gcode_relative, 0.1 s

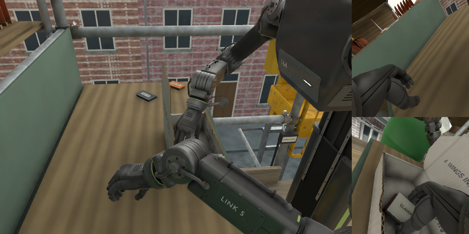R 365 -68 45, -2 6 -100, 63 78 4, 62, tips 12 -4 104, 17 71 105, 3 70 106, -11 70 102, -23 67 92. L 540 151 98, 19 -8 -98, -90 38 -21, 26, tips 13 -20 104, 18 -59 105, 3 -59 105, -10 -59 102, -23 -61 91. Base. Camera 478 535 559, -9 -83 -56, -100 10 1

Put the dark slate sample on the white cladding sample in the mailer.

T1 G91 G1 X0.1 Y-0.4 Z0.7 A0.0 B0.0 C0.0 S63.2
T1 M100 (thumb) -0.2 1.3 0.0
T1 M100 (index) 0.0 1.1 0.1
T1 M100 (little) 0.0 1.0 -0.4
T2 G91 G1 X0.0 Y0.0 Z0.0 A0.0 B0.0 C0.0 S26.1
